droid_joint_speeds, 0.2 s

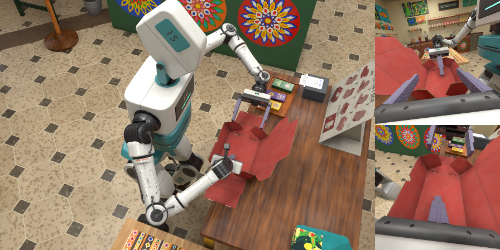R joints 33 40 -44 118 -99 69 -37, 380 -20 860, 1 73 -69, 100 -1 1, 0. L joints 67 71 -90 105 -14 53 -105, 398 128 951, 0 -98 -21, -100 1 -1, 124. Torso joints 329. Base. Camera 544 -918 2233, -25 57 -78, 93 37 -2

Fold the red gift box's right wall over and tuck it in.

[0.00, 0.00, 0.00, 0.00, 0.00, 0.00, 0.00, 1.00, -0.13, -0.05, -0.01, -0.07, 0.02, -0.01, -0.13, 0.03, 0.000, 0.000, 0.000, 0.00]
